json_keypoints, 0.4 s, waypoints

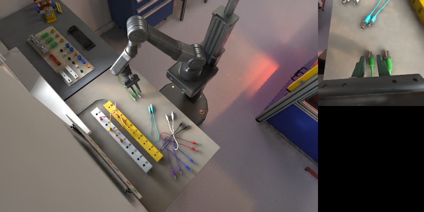R 413 -169 32, 6 70 -71, 100 -8 0, 26. Base. Camera 808 355 1302, -31 -25 -92, -71 71 5
{"arm": {"points": [406.4, -253.2, 117.3, 390.1, -166.8, 32.4, 436.3, -170.4, 32.5]}, "base": [0.0, 0.0, 0.000]}

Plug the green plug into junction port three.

{"arm": {"points": [406.6, -252.9, 102.0, 403.2, -167.3, 17.2, 423.5, -168.9, 17.2]}, "base": [-0.1, 0.1, 0.000]}
